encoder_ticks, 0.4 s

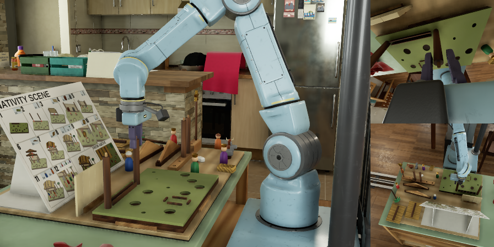R joints 26 18 41 117 -31 59 9, 462 59 150, 0 0 -100, -1 -100 0, 26. Torso joints 533. Base. Camera 4 1089 446, 29 -93 -21, -96 -30 0
2342,2255,2520,3378,1696,2718,2147,26,533,0,0,2048

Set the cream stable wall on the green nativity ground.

2368,2237,2573,3315,1679,2817,2013,26,533,0,0,2048
